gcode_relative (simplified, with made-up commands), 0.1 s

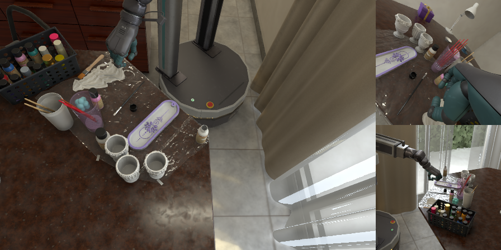R 80 -632 904, 0 -4 -100, 23 -97 4, 7, tips 17 29 104, 18 64 105, 7 37 87, -9 31 78, -19 32 71. Camera 581 -945 1587, -26 38 -89, 72 69 9

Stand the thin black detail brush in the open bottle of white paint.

G91 G1 X3.0 Y-2.0 Z-4.2 A1.2 B0.1 C-6.1 S3.1
M100 (thumb) 0.0 -0.7 -1.1
M100 (index) -0.2 -3.6 -2.1
M100 (middle) 0.2 -0.1 -1.7
